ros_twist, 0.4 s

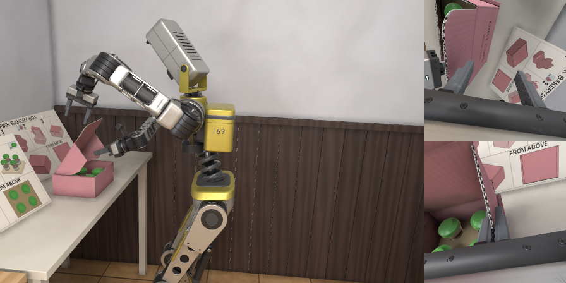R 481 -156 133, 94 -5 -34, -6 -100 -2, 2. L 518 -37 315, 35 -16 -92, 93 -1 36, 70. Base. Camera -85 1388 602, 3 -97 -24, -100 -4 4

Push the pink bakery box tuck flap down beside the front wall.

right_twist: {linear: {x: 0.000, y: 0.000, z: 0.000}, angular: {x: 0.00, y: 0.00, z: 0.00}}
right_gripper: {position: 0.000}
left_twist: {linear: {x: -0.002, y: -0.019, z: -0.005}, angular: {x: 0.02, y: 0.00, z: -0.04}}
left_gripper: {position: 0.070}
cmd_vel: {linear: {x: 0.000, y: 0.000}, angular: {z: 0.000}}
